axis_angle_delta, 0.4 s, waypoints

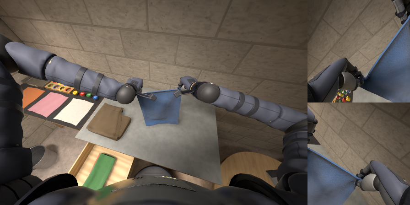R 533 -151 1207, 33 8 -94, 93 12 33, 0, tips 17 42 125, 22 53 126, 5 50 125, -13 47 122, -28 48 109. L 534 83 1195, 33 6 -94, -93 18 -31, 0, tips 16 -38 125, 21 -51 126, 3 -50 125, -13 -47 121, -28 -49 109. Base. Head 0 53. Camera 124 0 1627, 61 0 -80, 0 -100 0

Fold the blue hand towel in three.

right position: 3.4 -0.2 -3.8; rotation: 0.23 -0.94 -0.26 1.9; thumb: 0.3 3.7 -1.9; index: -0.3 -2.2 -1.0; middle: 0.0 -0.9 -0.5; little: 0.0 0.0 0.0
left position: 3.3 0.0 -3.7; rotation: 0.02 -0.97 -0.23 1.8; thumb: 0.4 -3.7 -1.9; index: -0.2 2.3 -1.1; middle: 0.1 1.0 -0.6; ring: 0.1 0.0 0.0; little: 0.0 0.0 0.0
base: 0.0 0.0 0.0
head: -0.1 0.0
